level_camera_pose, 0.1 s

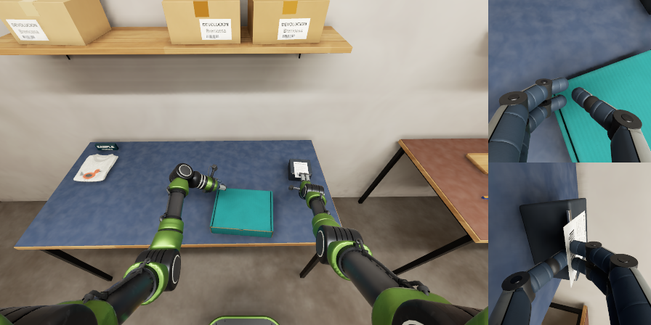R 316 876 678, 9 31 95, 3 -95 30, 0, tips 0 -7 145, 12 8 146, -12 8 147. L -115 797 574, 31 79 53, 86 0 -51, 4, tips 0 11 146, 12 -10 147, -12 -10 147. Base. Head 0 48. Camera 953, 0 74 67, 100 0 0
R579719420509531595503405530000t500500500i500500500m500500500 L471699393531579553586500449004t500500500i500500500m500500500 B500500500 E500500

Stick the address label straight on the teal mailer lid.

R579719418509531595503405531000t500509496i500494497m500492497 Li500501500m500501500
